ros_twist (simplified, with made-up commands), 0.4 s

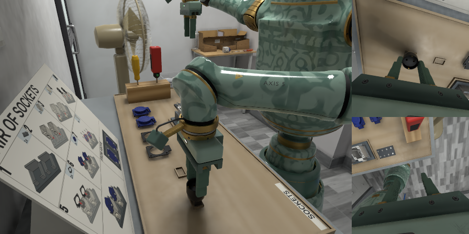R 347 -309 1121, 0 0 -100, 0 -100 0, 54. L 555 289 906, 0 -2 -100, 1 -100 2, 40. Base. Camera 699 623 1236, -26 -86 -44, -95 30 -2

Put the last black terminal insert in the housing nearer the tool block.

right_twist: {linear: {x: 0.000, y: 0.000, z: 0.000}, angular: {x: 0.00, y: 0.00, z: 0.00}}
right_gripper: {position: 0.054}
left_twist: {linear: {x: -0.001, y: -0.005, z: 0.062}, angular: {x: 0.00, y: 0.00, z: 0.00}}
left_gripper: {position: 0.031}
cmd_vel: {linear: {x: 0.000, y: 0.000}, angular: {z: 0.000}}
